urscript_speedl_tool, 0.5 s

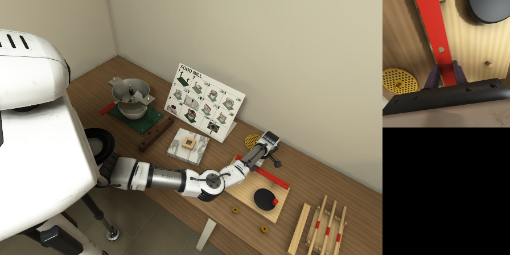R 396 952 559, 0 100 0, -57 0 -82, 31. Base. Camera 1786, 6 77 64, 100 -8 0

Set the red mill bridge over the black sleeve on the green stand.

speedl(in_tool([-0.185, -0.008, -0.083, 0.00, 0.00, 0.00]), a=5)
rq_move(255)
set_base([0.000, 0.000, 0.000])
